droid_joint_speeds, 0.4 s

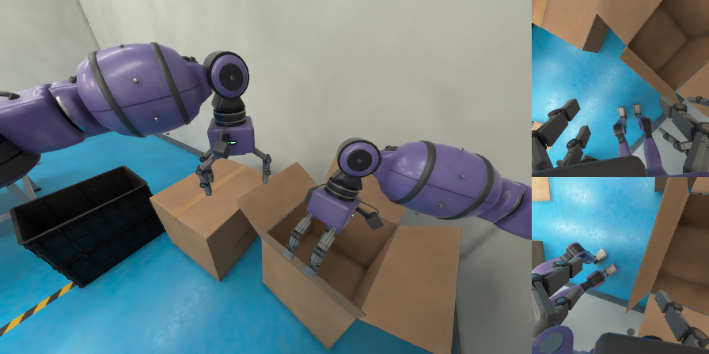R joints 76 79 -31 123 102 -90 23, 472 -160 753, -20 28 -94, 58 -74 -34, 128. L joints 129 54 -69 96 98 -98 72, 616 8 870, 0 0 -100, 0 -100 0, 128. Torso joints 218. Head -8 36. Camera 248 -12 1156, 80 -11 -59, -14 -99 0

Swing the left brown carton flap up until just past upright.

[0.00, 0.08, 0.07, 0.03, 0.09, -0.02, -0.01, 0.00, 0.00, 0.00, 0.00, 0.00, 0.00, 0.00, 0.00, 0.00, 0.000, 0.00, 0.00]
